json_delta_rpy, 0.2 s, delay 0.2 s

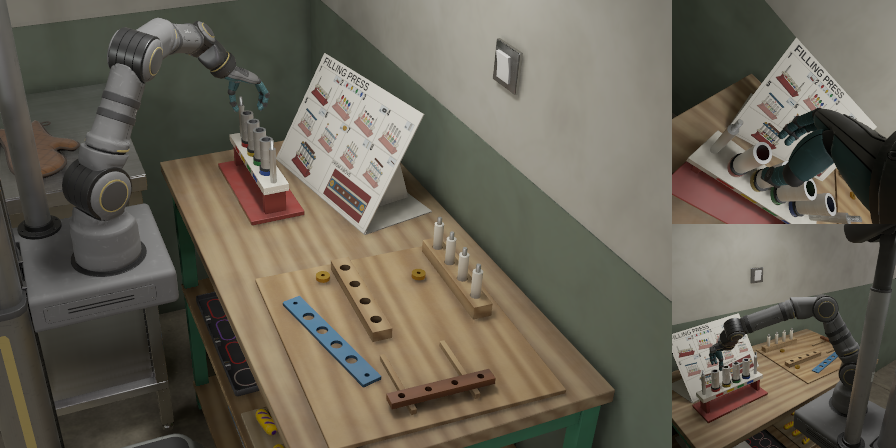R 462 346 201, 2 3 -100, 100 -8 2, 45, tips 12 11 104, 18 68 105, 4 68 106. Base. Camera -38 -1507 1085, 31 78 -54, 93 -37 0

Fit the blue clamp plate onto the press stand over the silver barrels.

{"arm": {"position": {"x": -3.7, "y": -45.5, "z": 10.2}, "rotation": {"roll": -0.3, "pitch": 0.0, "yaw": 0.9}}}
